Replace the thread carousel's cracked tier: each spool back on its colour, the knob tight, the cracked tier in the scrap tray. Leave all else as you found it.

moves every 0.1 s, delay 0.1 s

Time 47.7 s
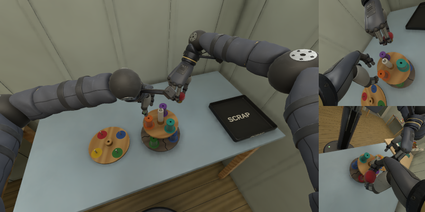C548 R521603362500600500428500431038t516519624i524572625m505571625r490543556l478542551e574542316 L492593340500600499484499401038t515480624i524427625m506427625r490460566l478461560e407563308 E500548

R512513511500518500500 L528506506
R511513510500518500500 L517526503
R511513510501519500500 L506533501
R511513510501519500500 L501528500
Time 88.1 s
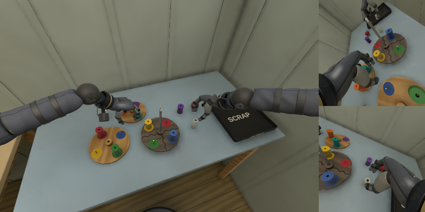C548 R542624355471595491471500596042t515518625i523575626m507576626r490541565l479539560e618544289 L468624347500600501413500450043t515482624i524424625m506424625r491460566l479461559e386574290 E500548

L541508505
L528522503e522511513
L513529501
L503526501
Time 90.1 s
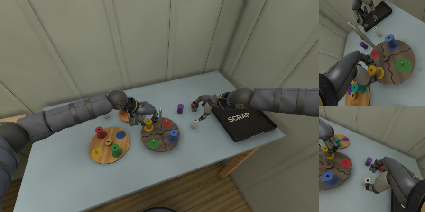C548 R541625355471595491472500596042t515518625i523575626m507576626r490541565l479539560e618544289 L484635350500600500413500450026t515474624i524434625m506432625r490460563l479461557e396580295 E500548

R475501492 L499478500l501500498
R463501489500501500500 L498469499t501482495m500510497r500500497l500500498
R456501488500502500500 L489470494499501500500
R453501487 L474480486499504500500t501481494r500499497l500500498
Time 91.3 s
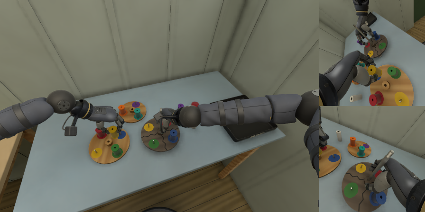C548 R499637342470595492476500597042t515518625i523575626m507576626r490541565l479539560e594563307 L441623326500600501405500468026t516474624i524434625m506433625r490457556l478458551e367564264 E500548

R501520500 L456507475499506500500
R500509500 L461515479499505500500
L471520485500504500500
L486517493
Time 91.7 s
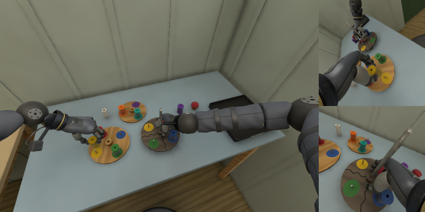C548 R498641342470595493476500597042t515518625i523575626m507576626r490541565l479539560e593566307 L428628318501600501403501474026t516474624i524434625m506433625r490457556l478458551e362559251 E500548

R501500500 L496511498
L501505500
hold
hold
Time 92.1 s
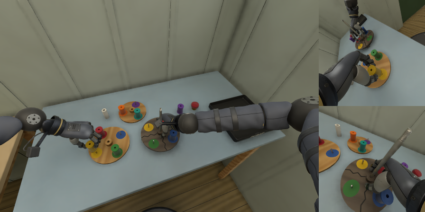C548 R498641342470595493476500597042t515518625i523575626m507576626r490541565l479539560e593566307 L427631318500600501403501474026t516474624i524434625m506433625r490457556l478458551e362559251 E500548

R500500500
L500500500
L500502500499500499500
L500503500t500480494
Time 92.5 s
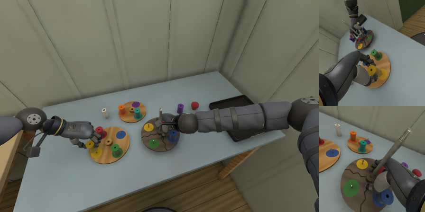C548 R498641342470595493476500597042t515518625i523575626m507576626r490541565l479539560e593566307 L427632318501600500403501474026t516474624i524434625m506433625r490457556l478458551e362560251 E500548

L500505500500500499500
L500505499
L500505499
L500505500
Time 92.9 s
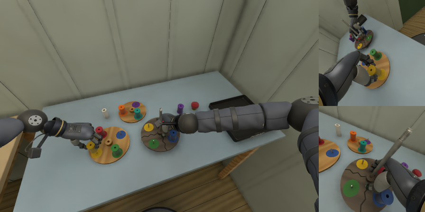C548 R499641342470595493476500597042t515518625i523575626m507576626r490541565l479539560e593566307 L427634317502600500403502474026t514474624i524434625m506433625r490457556l478458551e362560251 E500548

L500505500
L500505500
L500506500
L500506500
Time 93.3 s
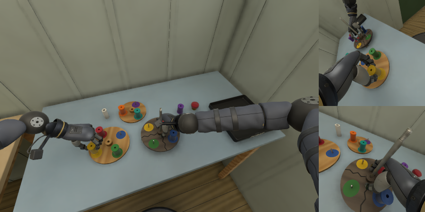C548 R498641342470595493476500597042t515518625i523575626m507576626r490541565l479539560e593566307 L427636317502600500403502474026t514474624i524434625m506433625r490457556l478458551e362561251 E500548

L500505500
L500505500
L500505500
L500505500
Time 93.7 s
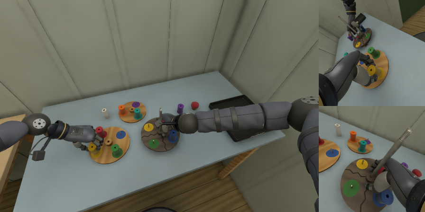C548 R498641342470595493476500597042t515518625i523575626m507576626r490541565l479539560e593566307 L427639318502600500403502474026t514474624i524434625m506433625r490457556l478458551e363562252 E500548

L500505500
L501504499
L500502499
hold
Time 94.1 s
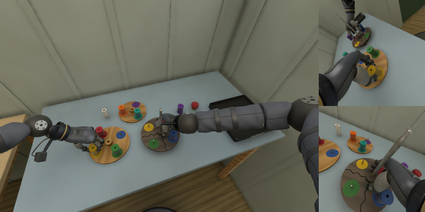C548 R498641342470595493476500597042t515518625i523575626m507576626r490541565l479539560e593566307 L427640317502600500403502474026t514474624i524434625m506433625r490457556l478458551e363563252 E500548

L500500500
hold
Rt500506500i500495500m500494500 Lt501489497i499506498m500506498
Lt500499500i500501500m500501500
Rt500506500i500495500m500494500 Lt500501500i500498500m500499500
Rt500505500i500494500m500494500 Lt500502500i500497500m500497500
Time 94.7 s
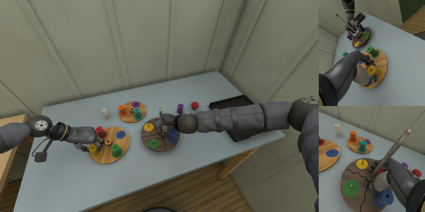C548 R498641342470595493476500597031t515524625i523570626m507570626r490541565l479539560e593566307 L427640317502600500403502474029t514476624i524433625m506432625r490457556l478458551e363563252 E500548

Rt500505500i500494500m500494500 Lt500503500i500496500m500496500
Rt500500499i500494500m500494500 Lt500506500i500493500m500494500r500501502l500501501
Ri500494500m500499499 Lt500505500r500502504l500502504
Rt500507499i500498499m499496498 Lr501503505l501502506
